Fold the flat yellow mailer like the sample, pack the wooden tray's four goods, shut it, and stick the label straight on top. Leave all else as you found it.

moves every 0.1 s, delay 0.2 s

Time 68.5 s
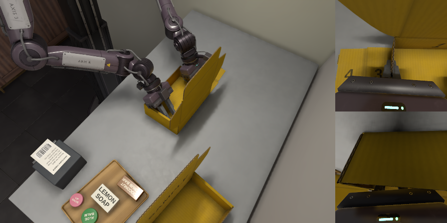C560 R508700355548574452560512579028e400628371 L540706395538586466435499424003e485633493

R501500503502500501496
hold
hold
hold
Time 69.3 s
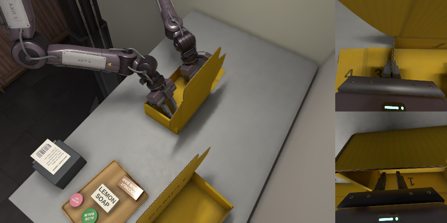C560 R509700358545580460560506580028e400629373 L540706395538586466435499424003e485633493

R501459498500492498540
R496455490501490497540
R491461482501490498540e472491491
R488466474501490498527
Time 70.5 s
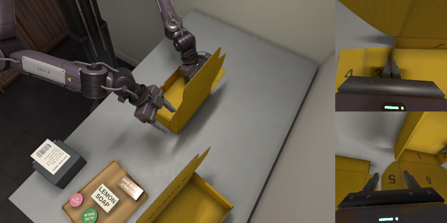C560 R507674335564575483527499596070e385623365 L540706395539586467435500424003e485633493

R488501524500503500500
R488502529500506500500
R493502533501508500500
R501502533501511500500
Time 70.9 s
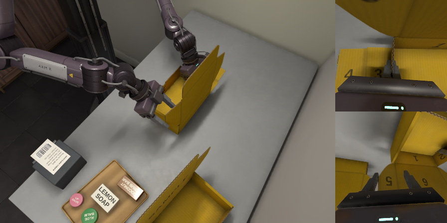C560 R504674341563575480530500595071e384624367 L540706395538586467436499424003e485633493

R505505529501512500500e504504506
R501523522501507500500
R496539512501503501469
R493527501503504505500
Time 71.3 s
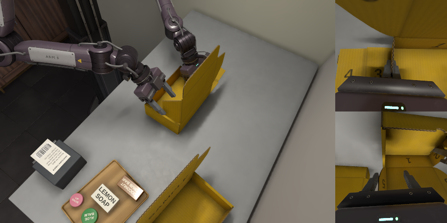C560 R504676354559575471545499589070e382625372 L540706395538586467436499424003e485633492

R494505492506506510500
R495496489508507513500
R495498488509507514500
R495504490509507513500
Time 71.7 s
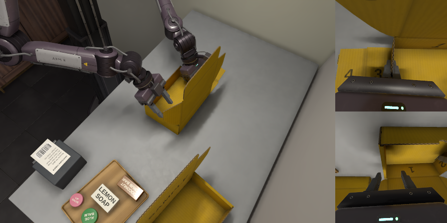C560 R502685353549583472551499586049e385627374 L540706395539586467436500423003e485633492

R496509494507507512500
R499507498504505508500
R500502500
hold
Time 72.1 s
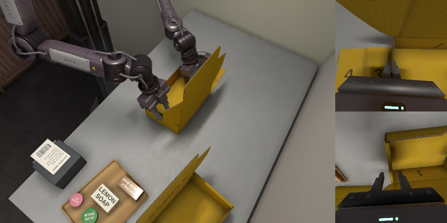C560 R500687349530593479560499580039e395631382 L540706395539586467436499423003e485633492

hold
hold
hold
hold
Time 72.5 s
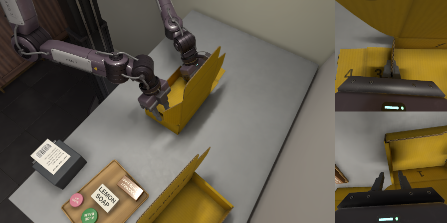C560 R500687349529593479561499580039e397632383 L540706395539586467436499423003e485633492

R501499500
hold
hold
R500500501
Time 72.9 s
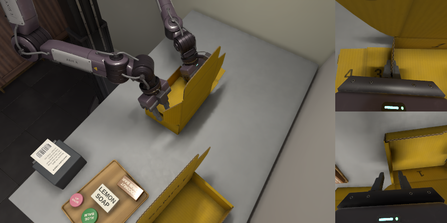C560 R500687349529593479561499580039e397632383 L540706395539586467436499423003e485633492

hold
R500502500500499500488
R501506499
R501513498
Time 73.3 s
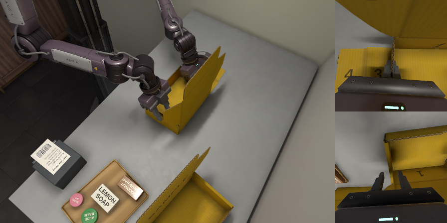C560 R500687349529593479560499580039e397632383 L540706395539586467436499423003e485633492

R500520499
R500518500
R500509500
hold
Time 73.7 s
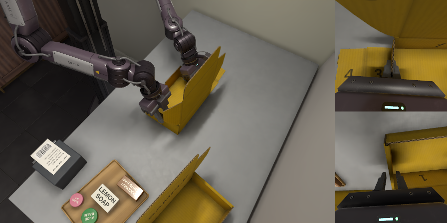C560 R500694349529593479560499580027e398631381 L540706395539586467436499423003e485633492

hold
R500500501500500500480
hold
hold
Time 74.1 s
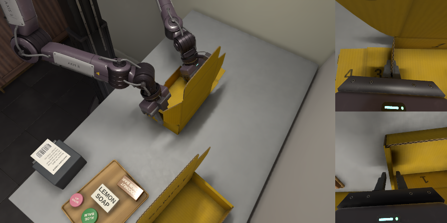C560 R500695348529593479560499580027e398631381 L540706395539586467436499423003e485633492

hold
hold
hold
R500499499500500500497
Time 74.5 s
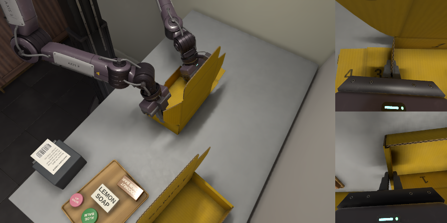C560 R500695349529593479560499580009e398631381 L540706395539586467436499424003e485633492

hold
R500501500 L499507503501498500517
R500503500 L499501503501494501500
R500503500 L499498503501493501500
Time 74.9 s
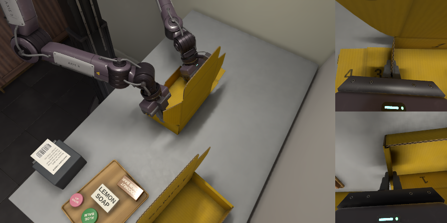C560 R500695349529593479560499580009e398631381 L540706395539586467436499424003e485633492

R499503501
hold
hold
hold
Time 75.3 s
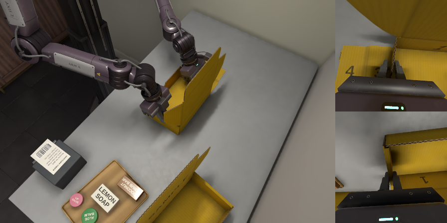C560 R500695348529593479560499580009e397631381 L540706395540587471441500419020e485633491

hold
hold
hold
hold
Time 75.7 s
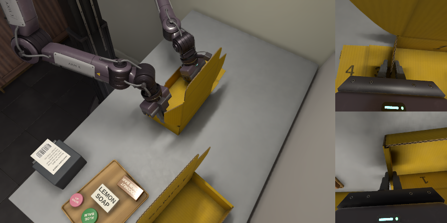C560 R500695348529593479560499580009e397631381 L540706395540587471441500419020e485633491

hold
hold
L500477501500500500520
L499457501
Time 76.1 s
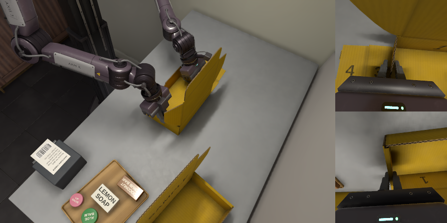C560 R500695348529593479560499580009e397631381 L540706396540587471441500419020e485633491

L497459503503500504500
L495469504506500508500
L495473504506500509500
L497475506506500509500
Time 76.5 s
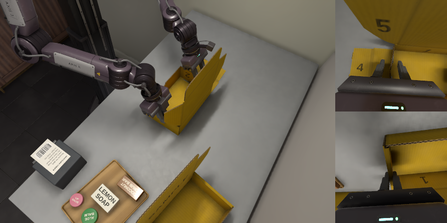C560 R500695348529593479560499580009e398631381 L539691396536589473441500419040e485633494

R497503505501502500500 L510485515503501506500
R495503509501505500500 L523496525500502504500
R494503512500506500500 L526504532499502503500
R495503511500505500500 L525508534499503502500
